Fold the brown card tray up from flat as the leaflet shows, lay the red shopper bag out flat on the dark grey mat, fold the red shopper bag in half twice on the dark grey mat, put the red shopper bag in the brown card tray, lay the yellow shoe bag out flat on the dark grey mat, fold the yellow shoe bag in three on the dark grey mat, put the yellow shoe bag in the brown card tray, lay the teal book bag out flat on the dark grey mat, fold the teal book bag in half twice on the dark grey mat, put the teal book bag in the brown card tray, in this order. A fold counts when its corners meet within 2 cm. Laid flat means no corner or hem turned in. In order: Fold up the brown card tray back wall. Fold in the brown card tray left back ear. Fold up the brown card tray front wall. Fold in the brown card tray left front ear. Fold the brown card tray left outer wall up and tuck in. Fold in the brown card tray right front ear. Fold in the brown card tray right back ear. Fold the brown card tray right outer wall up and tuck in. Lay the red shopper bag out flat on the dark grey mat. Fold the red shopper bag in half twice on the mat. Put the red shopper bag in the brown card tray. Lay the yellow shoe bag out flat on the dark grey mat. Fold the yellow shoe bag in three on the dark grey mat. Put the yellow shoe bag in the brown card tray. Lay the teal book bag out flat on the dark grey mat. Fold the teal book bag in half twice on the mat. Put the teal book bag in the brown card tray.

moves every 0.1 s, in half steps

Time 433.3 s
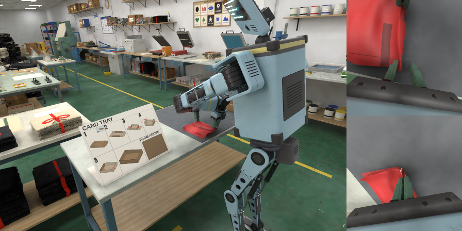C524 R535664589507598482574507567003e607601610 L562665572482597519572500569034e507603522

L500444500e488472513
L500448500e492476510
L500468500
hold
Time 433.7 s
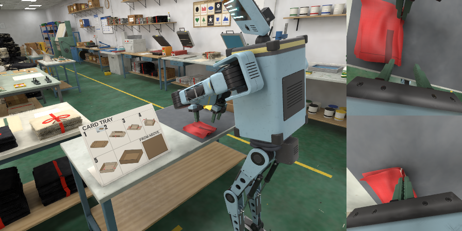C524 R535664589507598482574507567003e607600610 L562654572482597519572500569052e505598524

hold
hold
L489532496496500503516
L482562493495500507519
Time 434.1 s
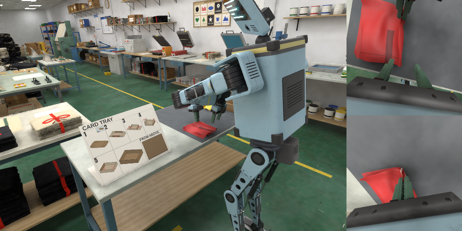C524 R535664589507598482574507567003e607601610 L561657572481597518572501569061e505599524

L484566493495500505500
L491554496496500503500
L496538499e505510497
L500524498e502504502
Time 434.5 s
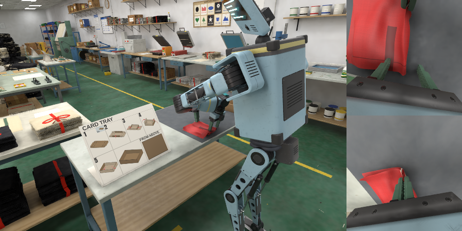C524 R535664589507598482574507567003e607601610 L559668571478596515572506569071e507603522

L500510500e500502500
R500502500
hold
hold
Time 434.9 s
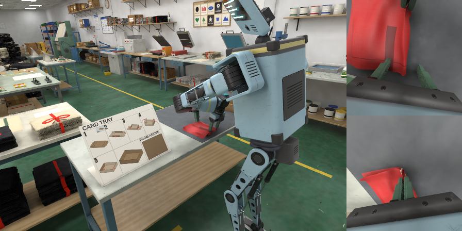C524 R535664589507598482574507567003e607601610 L559669571479596516572505569070e507603522

L492510491500500500477
L485510485500500500460
L479508478498500500460
L479508480500500500460
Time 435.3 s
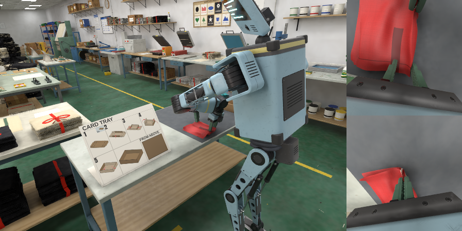C524 R535664588507598482574507567003e607601610 L556669568478596515572506569030e504602519

L482508481500500500490
L482510481500500500490
L487510486500500498490
L492504493500500498490
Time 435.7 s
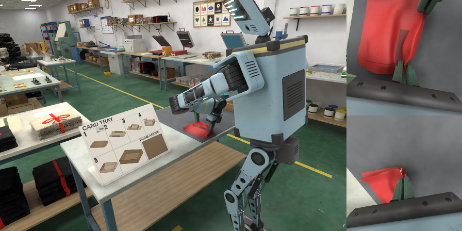C524 R535664589507598482574507567003e607601610 L553669565478596516573505568010e501602515

L497484496500498500495
L497460496500498500495e491478506
L500464498500500500500
hold
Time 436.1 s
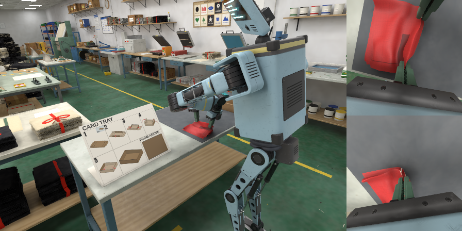C524 R535664589507598482574507567003e607601610 L552663565478596516572505569003e500598516

hold
L500500502500500500490
R498494500 L498494500
R493464495502502498500 L495464497504504497500
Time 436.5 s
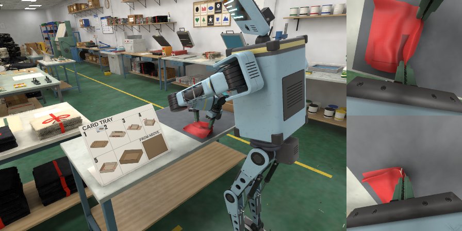C524 R534663589508598482575507566003e607600610 L552662565479596516573505569003e500598516

R487432488505502497500 L492432491507506494500
R487418486507502496500 L490418490507506492500
R491420488505502495500e482470500 L494420493507506492500e470456484
R497420496504502497500 L500420502507506494500e479456496
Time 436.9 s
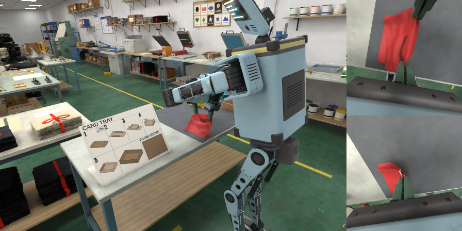C524 R532647586510598486576502565003e603594611 L551646563484596522576498565003e493590512

R505424505504502497500 L508424509505506495500e489462508
R517430515 L520428516e502468528
R527432523e517454541 L530430524502502498500e514470546
R537434531e528436555 L539434533e522470557
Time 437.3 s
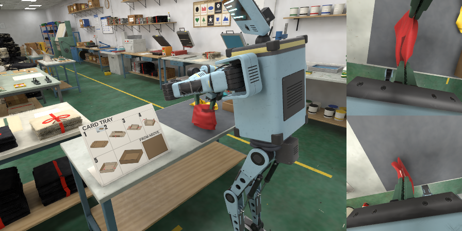C524 R536629590510599487576500565003e604586616 L556628567487596525577494563003e493583518

R544438536e534432556 L545438538e531470563
R547438537e539436551 L545438540e536464566
R544442536e540436545 L542442536e531442559
R527464523e524456526 L527464521e518450535
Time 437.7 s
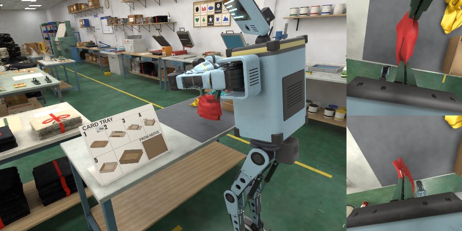C524 R546616597510599487576500565003e613571628 L565615575487596525577494563003e500573531

Le504478511
R500502500
L498500498502500500500
hold
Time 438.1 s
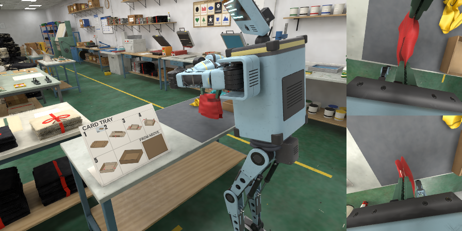C524 R546616598511599487576500565003e614570629 L565615575487596526577493563003e501571533

hold
hold
hold
B500497500
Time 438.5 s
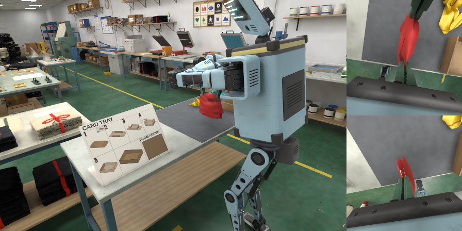C524 R546616598511599487576500565003e614570629 L565615575487596526577493563003e501571533

B500493500
B500490500
B500486500
B500483500
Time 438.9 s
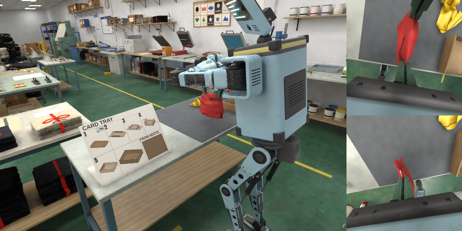C524 R550616601511599487576500565003e617570632 L569615578487596526577493563003e504571536

R500500500 B500480500
B501477499
B501474499
B500472500
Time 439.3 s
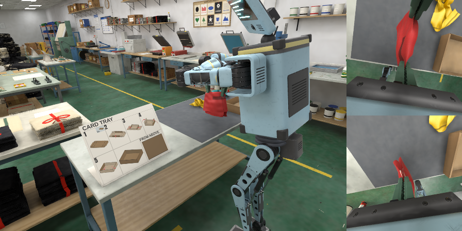C524 R557616607511599487576500565003e624570638 L576615584487596526578493563003e512571542

L500500502 B500469500
B500467500
B500466499
B501465499
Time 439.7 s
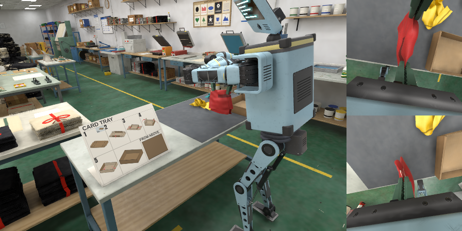C524 R569616618511599487576500564003e635570647 L589615595487596526578493563003e523571552

B501463500
B501462500
B500461499
B500461499
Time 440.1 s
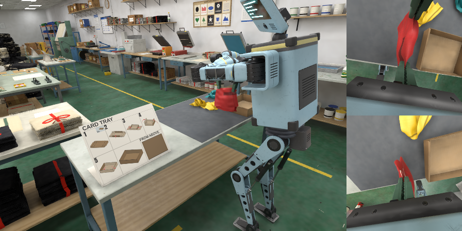C524 R580616627511599487576500564003e648570658 L600615605487596526578493563003e535571563

B500462500
B501463500
B501463500
B500464499
